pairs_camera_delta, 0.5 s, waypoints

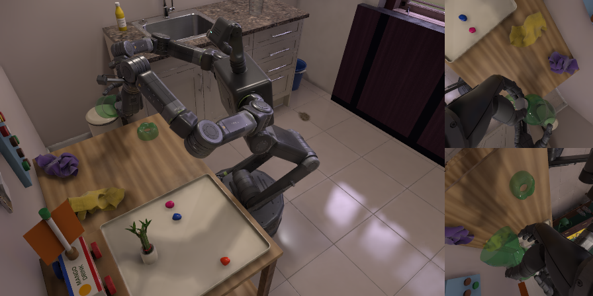R -434 -191 1230, -37 78 -51, 63 61 48, 81, tips 15 0 125, 21 95 126, 4 97 125, -12 98 122, -27 95 107. L -376 -156 1113, -58 -7 81, -17 -96 -21, 21, tips 15 -27 124, 23 -63 125, 6 -64 125, -10 -43 55, -22 -41 51. Base. Camera 921, 0 -73 -68

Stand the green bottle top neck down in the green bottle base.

R: position x=-17 y=+26 z=-10 rotation rx=-0.1 ry=+0.0 rz=+0.1 grip=+5 thumb thumb_x=+0 thumb_y=-4 thumb_z=-1 index index_x=+0 index_y=+2 index_z=-1 middle middle_x=+0 middle_y=+0 middle_z=+0 ring ring_x=+0 ring_y=+0 ring_z=+0 little little_x=-1 little_y=+3 little_z=-2 | L: position x=+0 y=+0 z=+0 grip=-15 thumb thumb_x=+2 thumb_y=-27 thumb_z=-9 index index_x=-2 index_y=+12 index_z=-4 middle middle_x=+0 middle_y=+14 middle_z=-7 ring ring_x=+0 ring_y=+1 ring_z=+0 little little_x=+1 little_y=+0 little_z=+0 | base forward=+0 left=+0 turn_left=+0.0
